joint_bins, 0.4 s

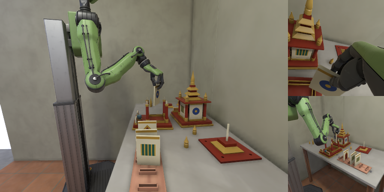R joints -3 22 132 -99 53, 425 -273 257, 8 12 -99, 73 -68 -2, 3, tips 15 39 124, 24 57 125, 6 56 125, -10 37 62. Torso joints 857. Base. Camera 125 -987 354, 29 94 -19, 95 -30 -3

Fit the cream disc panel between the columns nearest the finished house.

152 105 122 142 64 0 128 128 128 128 128 128 128 128 128 128 128 128 128 128 128 128
